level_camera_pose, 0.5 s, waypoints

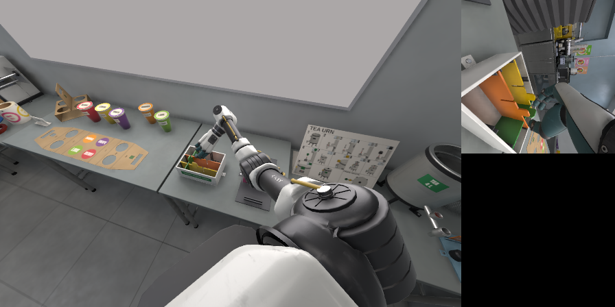R -157 608 504, -66 73 14, -24 -3 -97, 29, tips 15 25 124, 23 69 126, 6 69 126, -10 41 60, -22 40 54. Base. Head -35 50. Camera 742, 0 77 63, 100 0 0
R461652376434573514476497403029t500500500i500500500m500500500r500500500l500500500 B500500500 E500500

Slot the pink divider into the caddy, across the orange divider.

R474644370454580537433496426030r500498504l501499505
